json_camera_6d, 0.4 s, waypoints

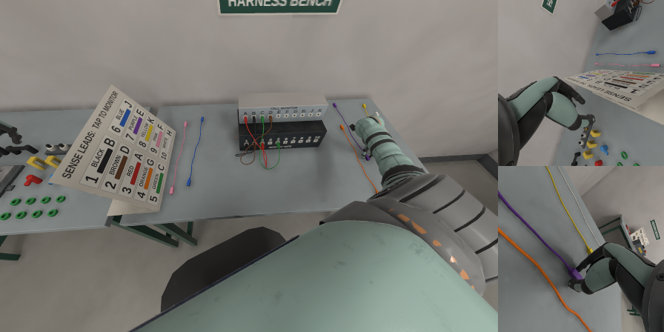R 554 -45 775, 1 69 73, 100 -8 6, 10, tips 13 23 104, 13 54 106, 5 37 62. L -513 -41 349, -25 47 85, -31 79 -53, 15, tips 13 -20 104, 13 -59 105, 5 -36 62. Base. Head -26 55. Camera 628, 1 -55 -83
{"right": {"position": [0.554, -0.045, 0.775], "rotation": [-0.097, -0.723, 0.684, 0.995, -0.075, 0.061], "gripper": 0.010, "thumb": [0.013, 0.023, 0.104], "index": [0.013, 0.054, 0.106], "middle": [0.005, 0.037, 0.062]}, "left": {"position": [-0.513, -0.041, 0.349], "rotation": [0.918, 0.393, 0.053, -0.308, 0.791, -0.529], "gripper": 0.015, "thumb": [0.013, -0.020, 0.104], "index": [0.013, -0.059, 0.105], "middle": [0.005, -0.036, 0.062]}, "base": [0.000, 0.000, 0.000], "head": [-0.458, 0.960]}

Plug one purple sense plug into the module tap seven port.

{"right": {"position": [0.554, -0.045, 0.775], "rotation": [-0.097, -0.723, 0.684, 0.995, -0.075, 0.061], "gripper": 0.000, "thumb": [0.013, 0.029, 0.104], "index": [0.014, 0.044, 0.105], "middle": [0.005, 0.037, 0.062]}, "left": {"position": [-0.513, -0.041, 0.349], "rotation": [0.918, 0.394, 0.054, -0.308, 0.791, -0.528], "gripper": 0.015, "thumb": [0.013, -0.019, 0.105], "index": [0.013, -0.058, 0.105], "middle": [0.005, -0.037, 0.062]}, "base": [0.000, 0.000, 0.000], "head": [-0.459, 0.960]}
